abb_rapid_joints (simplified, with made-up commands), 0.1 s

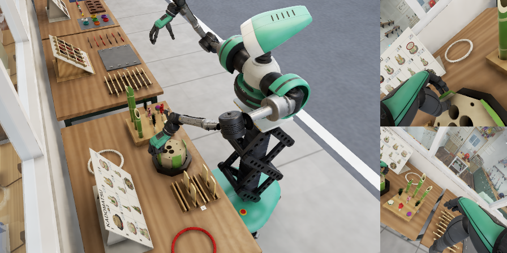R joints -3 71 63 110 83 -110 4, 323 -501 468, 0 0 -100, 100 0 0, 96, tips 15 -12 123, 21 106 124, 4 106 125, -13 107 122, -28 104 102. L joints 93 9 -115 81 51 -59 91, 552 -51 110, 1 0 -100, -100 2 -1, 20, tips 15 -28 124, 24 -63 126, 6 -63 125, -10 -39 65, -21 -39 59. Torso joints 298. Base. Camera 846 971 1241, -31 -67 -67, -91 42 0
T_ROB_R: MoveAbsJ [-3.4,71.4,62.6,109.9,82.9,-109.8,3.6], v10, fine, tool0;
T_ROB_R: g_MoveTo 96.0;
T_ROB_R: Set_thumb [15.0,-12.0,123.1];
T_ROB_R: Set_index [21.1,105.7,124.2];
T_ROB_R: Set_middle [4.0,106.3,125.3];
T_ROB_R: Set_ring [-12.5,106.7,121.6];
T_ROB_R: Set_little [-28.1,104.4,102.2];
T_ROB_L: MoveAbsJ [92.8,8.7,-114.8,80.6,50.8,-59.0,90.9], v10, fine, tool0;
T_ROB_L: g_MoveTo 19.6;
T_ROB_L: Set_thumb [14.8,-28.1,124.4];
T_ROB_L: Set_index [23.6,-62.9,125.7];
T_ROB_L: Set_middle [6.2,-62.7,125.2];
T_ROB_L: Set_ring [-9.9,-39.2,64.6];
T_ROB_L: Set_little [-21.4,-38.8,59.1];
Set_torso [298.4];
Set_base [0.0,0.0,0.0];

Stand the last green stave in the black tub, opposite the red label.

T_ROB_L: MoveAbsJ [93.6,9.1,-114.2,81.4,51.4,-59.7,90.5], v40, fine, tool0;
T_ROB_L: g_MoveTo 30.1;
T_ROB_L: Set_thumb [14.8,-21.1,124.4];
T_ROB_L: Set_index [23.6,-66.9,125.7];
T_ROB_L: Set_middle [6.2,-67.7,125.2];
T_ROB_L: Set_ring [-9.9,-40.2,65.6];
T_ROB_L: Set_little [-20.7,-38.9,60.0];
Set_base [0.0,-0.2,0.0];
